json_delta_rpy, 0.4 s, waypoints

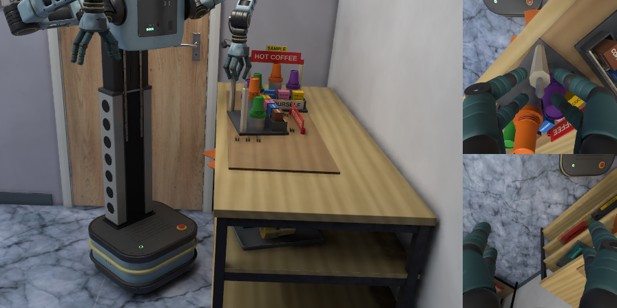R 319 -411 308, 0 0 -100, 0 100 0, 112, tips 19 -66 131, 19 66 131, -19 66 131, -19 -66 131. L 366 198 174, 0 0 -100, 1 100 0, 29, tips 19 23 131, 19 -23 131, -19 -22 131, -19 22 131. Base. Camera 1597 -1224 619, -61 70 -39, 74 67 6

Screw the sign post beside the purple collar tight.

{"right": {"position": {"x": 0.1, "y": -0.1, "z": 0.0}, "rotation": {"roll": -0.1, "pitch": 0.0, "yaw": 0.0}, "thumb": {"thumb_x": 0.0, "thumb_y": 0.1, "thumb_z": 0.0}, "index": {"index_x": 0.0, "index_y": -0.1, "index_z": 0.0}, "middle": {"middle_x": 0.0, "middle_y": -0.1, "middle_z": 0.0}, "ring": {"ring_x": 0.0, "ring_y": 0.1, "ring_z": 0.1}}, "left": {"position": {"x": 0.0, "y": 1.5, "z": 0.4}, "rotation": {"roll": 0.1, "pitch": 0.1, "yaw": 5.0}, "thumb": {"thumb_x": 0.0, "thumb_y": -0.3, "thumb_z": 0.8}, "index": {"index_x": 0.0, "index_y": 0.3, "index_z": -0.1}, "middle": {"middle_x": 0.0, "middle_y": 0.5, "middle_z": 0.1}, "ring": {"ring_x": 0.0, "ring_y": -0.5, "ring_z": 0.2}}, "base": {"forward": 0.1, "left": -0.1, "turn_left": 0.0}}
